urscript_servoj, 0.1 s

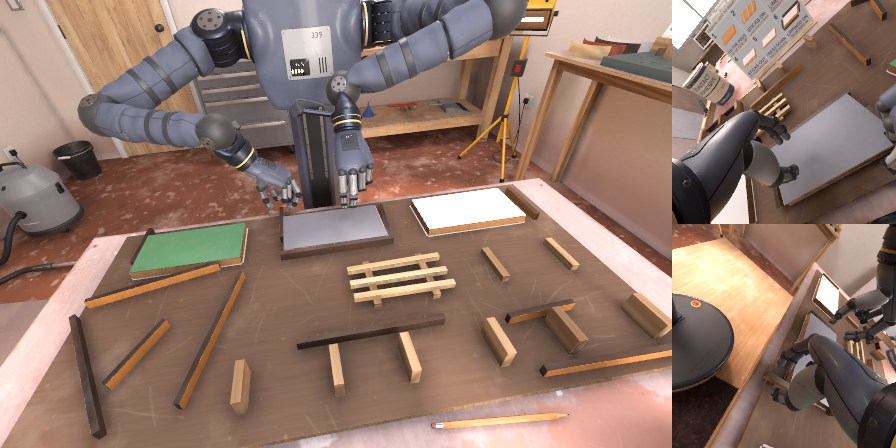R joints 55 56 -74 124 83 -59 -30, 368 -124 54, -1 -6 -100, 0 100 -6, 31, tips 15 24 124, 24 70 125, 6 70 125, -10 40 66, -21 39 60. L joints 99 23 -115 124 47 -77 110, 449 34 104, 0 0 -100, -100 3 0, 40, tips 15 -19 125, 24 -74 125, 7 -74 125, -10 -40 66, -22 -39 60. Torso joints 635. Base. Camera 1009 -45 482, -78 7 -63, 14 99 -6
servoj([0.9605, 0.9808, -1.2967, 2.1563, 1.4458, -1.0331, -0.5207]) # right
rq_move(174) # right
set_thumb([0.015, 0.024, 0.124]) # right
set_index([0.024, 0.070, 0.125]) # right
set_middle([0.006, 0.070, 0.125]) # right
set_ring([-0.010, 0.040, 0.066]) # right
set_little([-0.021, 0.039, 0.060]) # right
servoj([1.7194, 0.4050, -2.0023, 2.1703, 0.8206, -1.3521, 1.9263]) # left
rq_move(150) # left
set_thumb([0.015, -0.019, 0.125]) # left
set_index([0.024, -0.074, 0.125]) # left
set_middle([0.007, -0.074, 0.125]) # left
set_ring([-0.010, -0.040, 0.066]) # left
set_little([-0.022, -0.039, 0.060]) # left
set_torso([0.635])
set_base([0.000, 0.000, 0.0000])

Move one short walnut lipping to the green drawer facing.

servoj([0.9507, 0.9702, -1.3081, 2.1453, 1.4201, -1.0301, -0.5183]) # right
rq_move(195) # right
set_thumb([0.015, 0.028, 0.124]) # right
set_index([0.024, 0.065, 0.125]) # right
set_middle([0.006, 0.065, 0.125]) # right
set_little([-0.022, 0.039, 0.059]) # right
set_thumb([0.016, -0.020, 0.125]) # left
set_ring([-0.010, -0.040, 0.065]) # left
set_little([-0.021, -0.039, 0.060]) # left
set_base([0.000, 0.000, -0.0003])
